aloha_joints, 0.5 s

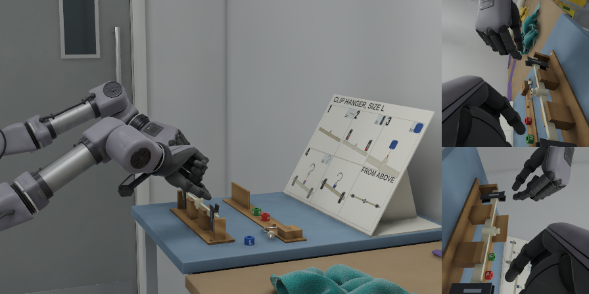R joints 23 -9 97 13 -56 -74, 679 -179 924, 72 -25 -64, 49 85 22, 6, tips 15 32 124, 22 62 125, 5 44 74, -11 40 66, -27 37 59. L joints 45 -14 68 32 -70 -88, 722 16 926, 60 -14 -79, -6 97 -22, 6, tips 15 -32 125, 22 -62 125, 5 -44 74, -11 -40 66, -27 -38 59. Torso joints 408. Base. Camera 13 -1392 1263, 49 85 -17, 86 -50 0
[0.777, -0.246, 1.180, 0.564, -1.219, -1.543, 0.06, 0.015, -0.032, 0.125, 0.022, -0.062, 0.125, 0.005, -0.044, 0.074, -0.011, -0.040, 0.066, -0.027, -0.038, 0.059, 0.405, -0.163, 1.694, 0.234, -0.985, -1.297, 0.06, 0.015, 0.032, 0.124, 0.022, 0.062, 0.125, 0.005, 0.044, 0.074, -0.011, 0.040, 0.066, -0.027, 0.037, 0.059, 0.408, 0.000, 0.000, 0.000]

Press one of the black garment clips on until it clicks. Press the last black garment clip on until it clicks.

[0.916, -0.240, 0.976, 0.517, -1.228, -1.232, 0.00, 0.015, -0.042, 0.125, 0.020, -0.053, 0.126, 0.005, -0.044, 0.074, -0.011, -0.040, 0.065, -0.027, -0.038, 0.058, 0.712, -0.215, 1.353, -0.158, -1.332, -0.589, 0.00, 0.015, 0.039, 0.124, 0.020, 0.053, 0.126, 0.005, 0.044, 0.073, -0.011, 0.040, 0.066, -0.027, 0.038, 0.059, 0.408, 0.000, 0.000, 0.000]
